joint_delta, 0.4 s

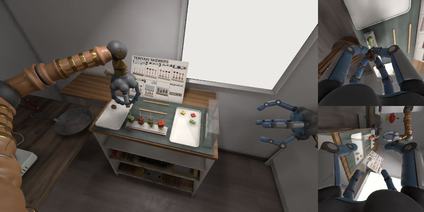R joints 87 50 -67 99 122 -95 -22, 561 -392 260, 12 94 -33, 73 14 67, 112, tips 0 -66 179, 66 0 179, 0 66 178, -66 0 178. L joints 51 85 -84 106 87 -97 -105, 669 247 221, 0 0 -100, 94 34 0, 27, tips 0 23 179, 26 0 180, 0 -23 179, -26 0 180. Torso joints 352. Base. Head 7 45. Camera 117 8 760, 70 9 -71, 12 -99 0

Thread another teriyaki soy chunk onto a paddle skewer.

R500500500500500500500501t500500500i500500500m500500500r500500500 L502486479499480518497485t500491496i486501493m499511494r514501494 B500500500
